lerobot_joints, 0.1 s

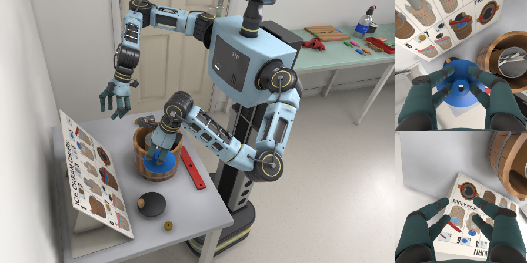R joints 96 46 -101 110 73 -69 -42, 523 -140 228, 36 8 -93, -33 94 -5, 42, tips 18 -29 131, 19 29 131, -19 29 131, -19 -29 131. L joints 47 37 -39 112 60 -104 101, 486 146 245, 21 -18 -96, -65 -76 1, 22, tips 19 19 131, 19 -19 131, -19 -21 131, -19 21 131. Torso joints 771. Base. Camera 797 737 952, -47 -59 -66, -84 53 12
{"right_j1.pos": 95.6, "right_j2.pos": 46.0, "right_j3.pos": -100.9, "right_j4.pos": 109.9, "right_j5.pos": 73.3, "right_j6.pos": -69.4, "right_j7.pos": -41.9, "right_grip.pos": 37, "right_thumb_x.pos": 18.3, "right_thumb_y.pos": -29.0, "right_thumb_z.pos": 130.8, "right_index_x.pos": 18.6, "right_index_y.pos": 29.0, "right_index_z.pos": 131.3, "right_middle_x.pos": -18.6, "right_middle_y.pos": 28.6, "right_middle_z.pos": 130.9, "right_ring_x.pos": -18.6, "right_ring_y.pos": -29.2, "right_ring_z.pos": 131.3, "left_j1.pos": 46.9, "left_j2.pos": 37.1, "left_j3.pos": -39.0, "left_j4.pos": 112.4, "left_j5.pos": 60.2, "left_j6.pos": -103.7, "left_j7.pos": 101.3, "left_grip.pos": 20, "left_thumb_x.pos": 18.7, "left_thumb_y.pos": 19.4, "left_thumb_z.pos": 131.2, "left_index_x.pos": 18.6, "left_index_y.pos": -19.3, "left_index_z.pos": 131.0, "left_middle_x.pos": -18.6, "left_middle_y.pos": -21.0, "left_middle_z.pos": 131.4, "left_ring_x.pos": -18.6, "left_ring_y.pos": 21.3, "left_ring_z.pos": 131.3, "t1.pos": 771.3, "forward.pos": 0.0, "left.pos": 0.0, "turn_left.pos": 0.0}

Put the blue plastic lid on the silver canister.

{"right_j1.pos": 95.6, "right_j2.pos": 46.1, "right_j3.pos": -100.8, "right_j4.pos": 110.0, "right_j5.pos": 73.4, "right_j6.pos": -69.4, "right_j7.pos": -42.0, "right_grip.pos": 37, "right_thumb_x.pos": 18.3, "right_thumb_y.pos": -29.5, "right_thumb_z.pos": 130.8, "right_index_x.pos": 18.6, "right_index_y.pos": 29.1, "right_index_z.pos": 131.2, "right_middle_x.pos": -18.6, "right_middle_y.pos": 28.6, "right_middle_z.pos": 130.8, "right_ring_x.pos": -18.6, "right_ring_y.pos": -29.3, "right_ring_z.pos": 131.3, "left_j1.pos": 55.4, "left_j2.pos": 34.7, "left_j3.pos": -47.0, "left_j4.pos": 116.7, "left_j5.pos": 64.5, "left_j6.pos": -104.9, "left_j7.pos": 113.2, "left_grip.pos": 21, "left_thumb_x.pos": 18.7, "left_thumb_y.pos": 19.6, "left_thumb_z.pos": 131.3, "left_index_x.pos": 18.6, "left_index_y.pos": -19.9, "left_index_z.pos": 131.3, "left_middle_x.pos": -18.6, "left_middle_y.pos": -10.6, "left_middle_z.pos": 128.4, "left_ring_x.pos": -18.6, "left_ring_y.pos": 10.4, "left_ring_z.pos": 128.3, "t1.pos": 770.9, "forward.pos": 0.2, "left.pos": 0.2, "turn_left.pos": 0.0}
